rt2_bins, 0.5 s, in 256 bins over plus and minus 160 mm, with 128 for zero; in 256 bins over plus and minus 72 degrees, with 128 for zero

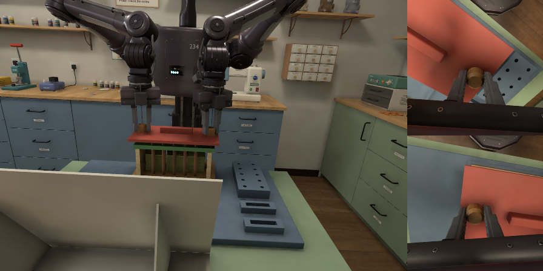R 441 -101 180, 0 0 -100, -25 97 0, 27. L 441 109 182, 0 0 -100, -50 86 0, 27. Base. Camera 1146 89 409, -94 0 -33, -2 100 5

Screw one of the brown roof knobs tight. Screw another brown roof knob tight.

0 128 127 128 128 128 105 255 128 127 128 128 128 106 255 128 128 128
